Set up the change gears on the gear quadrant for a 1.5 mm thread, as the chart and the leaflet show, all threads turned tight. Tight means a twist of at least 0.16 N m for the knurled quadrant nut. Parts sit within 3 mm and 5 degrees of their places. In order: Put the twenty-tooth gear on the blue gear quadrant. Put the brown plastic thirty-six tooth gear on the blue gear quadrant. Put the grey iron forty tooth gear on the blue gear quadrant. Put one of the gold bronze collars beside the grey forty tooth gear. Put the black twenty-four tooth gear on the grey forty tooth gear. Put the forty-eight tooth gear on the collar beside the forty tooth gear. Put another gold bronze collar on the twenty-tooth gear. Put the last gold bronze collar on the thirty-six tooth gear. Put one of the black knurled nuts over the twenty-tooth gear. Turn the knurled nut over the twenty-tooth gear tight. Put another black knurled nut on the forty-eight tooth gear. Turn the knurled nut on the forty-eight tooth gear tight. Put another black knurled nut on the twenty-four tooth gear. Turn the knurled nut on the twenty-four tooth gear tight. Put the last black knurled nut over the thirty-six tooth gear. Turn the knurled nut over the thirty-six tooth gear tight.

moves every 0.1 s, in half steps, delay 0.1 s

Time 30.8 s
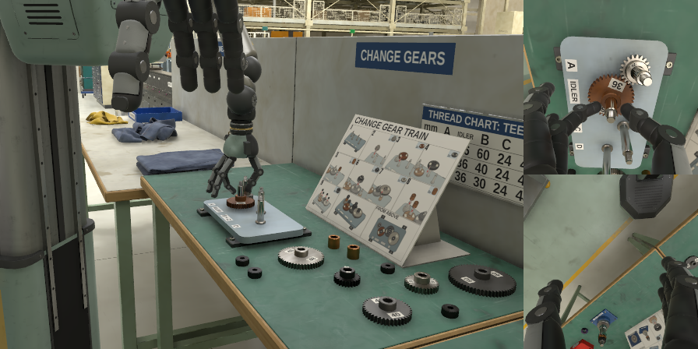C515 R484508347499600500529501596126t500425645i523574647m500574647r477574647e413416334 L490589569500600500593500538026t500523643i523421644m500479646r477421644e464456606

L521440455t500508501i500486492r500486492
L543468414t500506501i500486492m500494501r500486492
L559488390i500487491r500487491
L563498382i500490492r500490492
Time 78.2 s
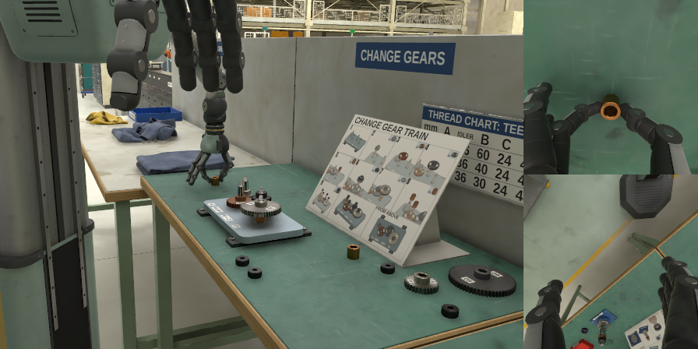C515 R483508347499600500529501596126t500425645i523574647m500574647r477574647e414416334 L467604642500600500592499539019t500519644i523419644m500482646r477416643e433476602

L526452431e460470492
L536448412500498500500i500502501r500502501
L541446399r500504501
L545448391e478476494
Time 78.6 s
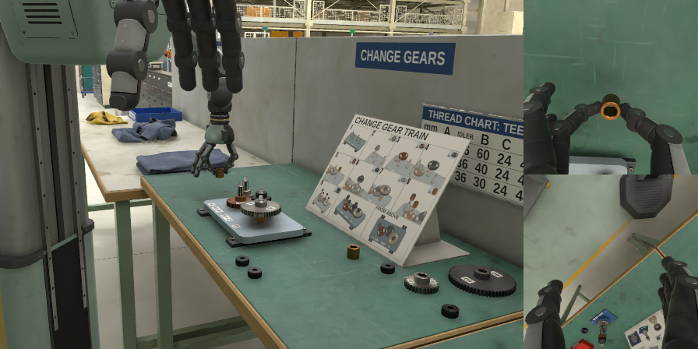C515 R483508347499600500529501596126t500425645i523574647m500574647r477574647e414416334 L473593627500600500592500540019t500519644i523422645m500482646r477419644e425469601

L548450388e488488496
L548454388e501490502
L545458393e511496506
L541466404
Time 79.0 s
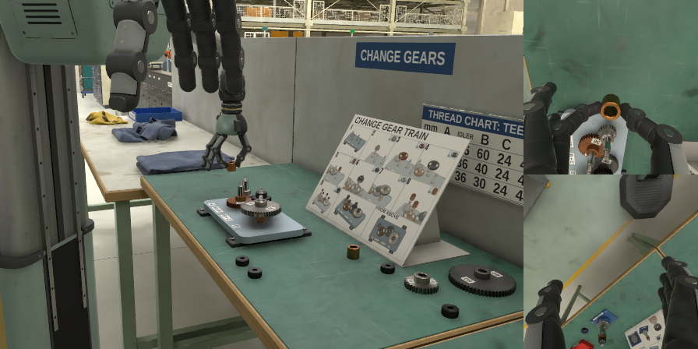C515 R483508347499600500529501596126t500425645i523574647m500574647r477574647e414416334 L484583603500600501592500540019t500519644i523423645m500482646r477423645e425467601

L536474417497498499500
L527484433
L521494451
L511504470e519512505
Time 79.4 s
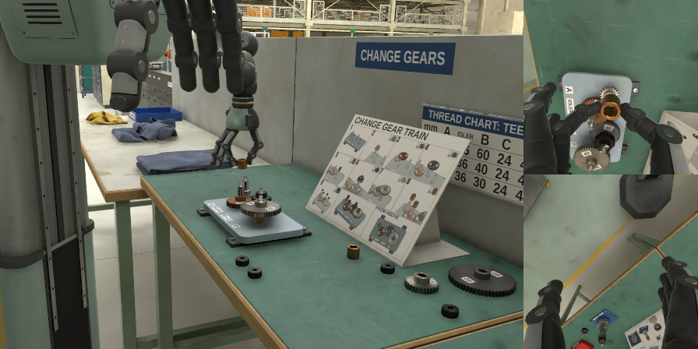C515 R483508347499600500529501596126t500425645i523574647m500574647r477574647e414416334 L491578586500600500591500541019t500519643i523423645m500482646r477423645e431468603

L503508486
L499504496
hold
hold
